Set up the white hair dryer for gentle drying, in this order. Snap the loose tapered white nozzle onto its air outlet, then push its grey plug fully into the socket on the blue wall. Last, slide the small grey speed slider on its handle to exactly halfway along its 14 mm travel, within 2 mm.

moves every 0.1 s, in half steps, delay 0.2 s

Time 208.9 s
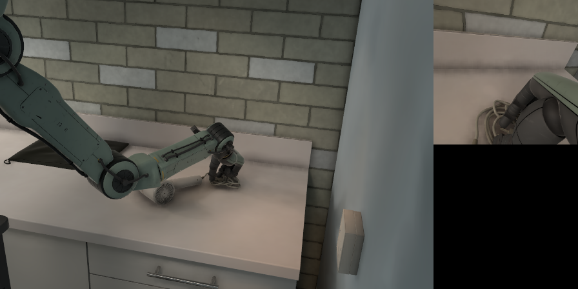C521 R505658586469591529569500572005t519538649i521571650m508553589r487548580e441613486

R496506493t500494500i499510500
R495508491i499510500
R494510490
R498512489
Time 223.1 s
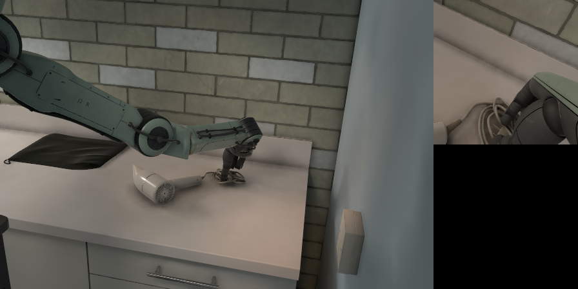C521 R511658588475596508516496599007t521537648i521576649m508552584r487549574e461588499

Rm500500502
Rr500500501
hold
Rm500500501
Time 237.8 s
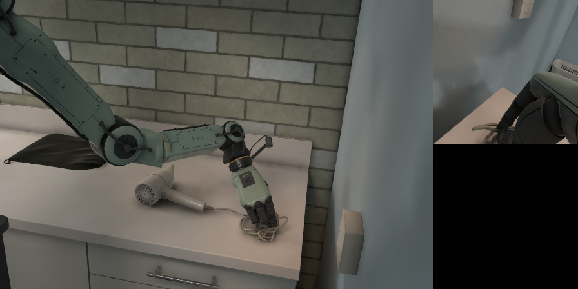C521 R542654507542591504509500400000t516547647i523559648m508554576r486552568e445589483

hold
hold
R502506499
R502514499
R500510500
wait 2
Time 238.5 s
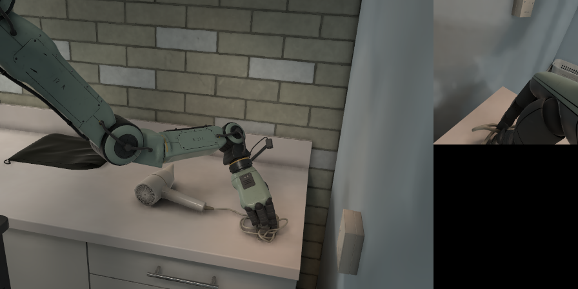C521 R542655507542591504509500400000t516547647i523559648m508554576r486552568e445589483

Rt506524491
R499502498t505516494i502487494m500499503r500499502
Rt504501499i500504499m500499507r501497507
Rt503491501i498515501m500497510r500499508
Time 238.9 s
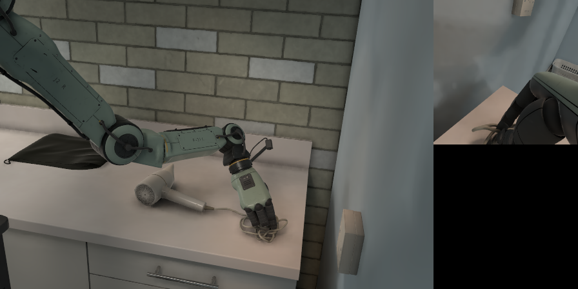C521 R542655507542591504509500400000t516547647i523559649m508554576r486552568e445589483

Rt504489502i498517502m500499509r500499507
Rt504489502i497516502m500500503r500499506
Rt502492501i498512502m500500503
Ri498509501m499501502
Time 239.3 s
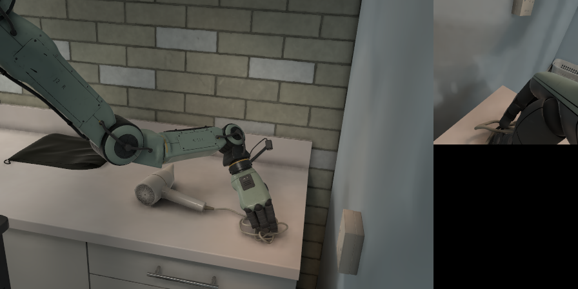C521 R542656507542591504509500400003t520539648i522572649m508551587r486550577e445589483

hold
Rt499501500i499503500m500501501
Rt499509498i501494499m500500499r500500498
Rt500516496i502486497m500500496r500500496
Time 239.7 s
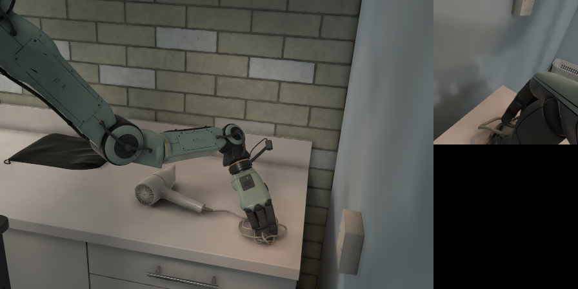C521 R542656507542591504509500400013t521534649i520579650m508552589r486549580e445589483

Rt501521493i503480494
Rm500500496r500500496
Rt500508498i501493498m500500496r500500497
Rt500503500i500498500m500500496r500500497
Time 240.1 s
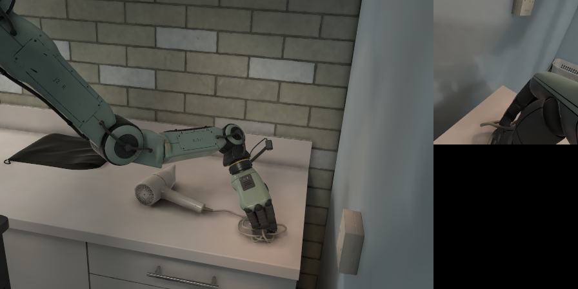C521 R542656507542591504509500400000t521548645i522567647m508553585r486549576e445589483

R500496500t500502500i500499500r500500497
R500478500t500497501i500503501m500500501r500501500
R500460500500498500500t499488502i498510501m500499504r500500504
R497454499501496497500t499482502i498514501m500498505r500499507
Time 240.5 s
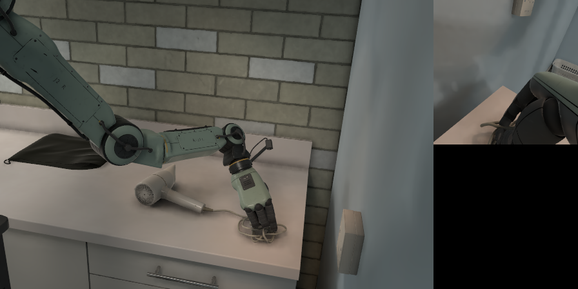C521 R542655507542591504509500400000t520548646i522568648m508553581r486549572e445589483

R493458497501492497500t500484501i498512501m500499505r500499506
R489466493501484497500t500488501m500500503
R485474490501476497500m500501502
R480480486501472497500t501496500m500501502
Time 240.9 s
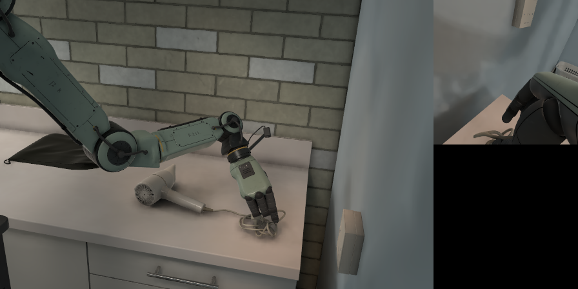C521 R541645506542590507514501401018t519529648i520582649m508551587r487548579e442592481

R477482486502470496500t501499500
R477482486501468495500t501500500
R477482486501466495500t501502500
R478484487501468495500t501503500
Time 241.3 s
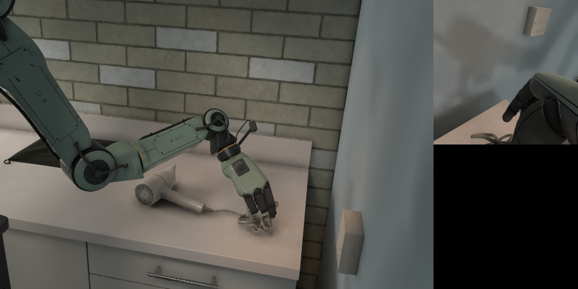C521 R537641504542589517536501407024t519524649i520584650m508552589r486548580e431600472

R480484486503468493500
R478482487504468495500t500503500
R478484487502470496500t500503500
R488490491501482497500
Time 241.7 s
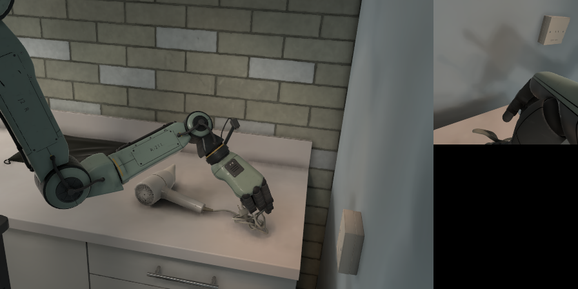C521 R532637501539587529558501419022t520526649i520584650m508552589r486548580e420606462

Rt500502500
hold
R499502503500500500500
R498500501
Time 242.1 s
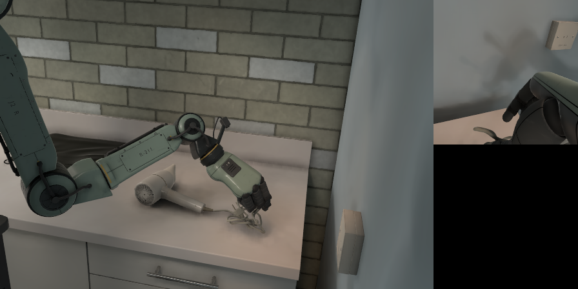C521 R530635500537587533567500426020t520529649i520584650m508552590r486548580e414608457

hold
R499498498
R497498499
hold
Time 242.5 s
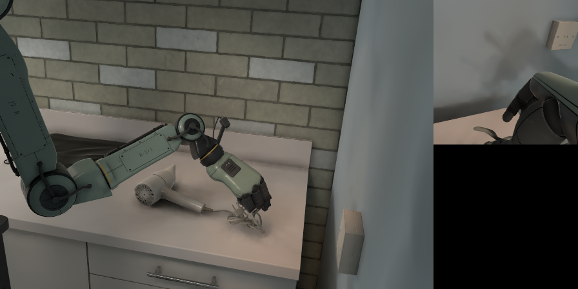C521 R529635500537587533567500426019t519529649i520584650m508552590r486548580e414608457

R500500500t500500499
hold
hold
hold
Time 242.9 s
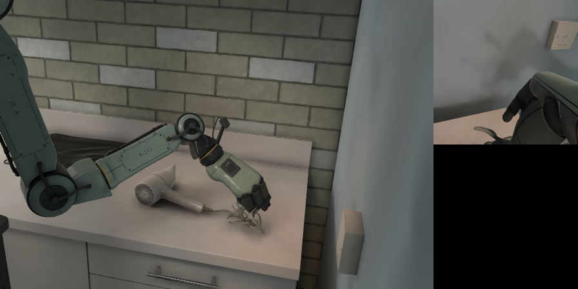C521 R529635500537587533567500426019t519529648i520584650m508552590r486548580e414608457

hold
R511520519499510503500
R523542535497520507500
R529550541494524506500t500500501
R529548541494522506500
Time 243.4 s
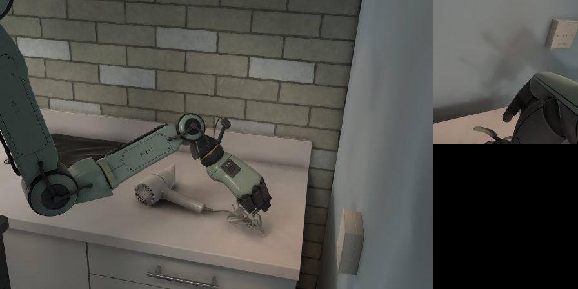C521 R530637502537587532565501424020t519529648i520584650m508552590r486548580e416607458

R525544534497520507500
R518540526499516505500t501500500
R510534517498510504500
R506530510498506501500
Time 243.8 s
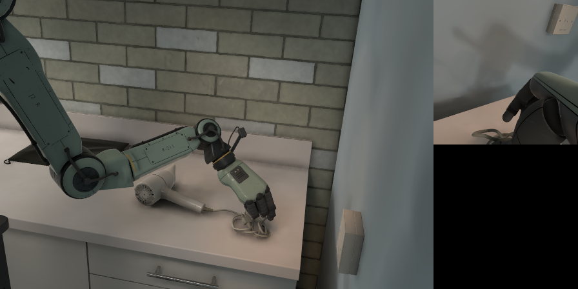C521 R537648510538590523551500414020t519528649i520584650m508552590r486548580e427602469

R503528505
R500524500
R499514498
Rt500501500
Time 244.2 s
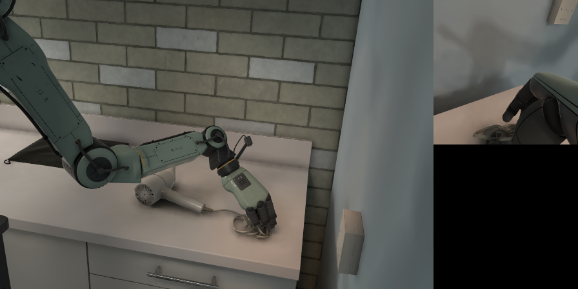C521 R538655513538591519546500411020t520528649i520584650m508552590r486548580e432599474

Rt499501500
hold
hold
hold
hold
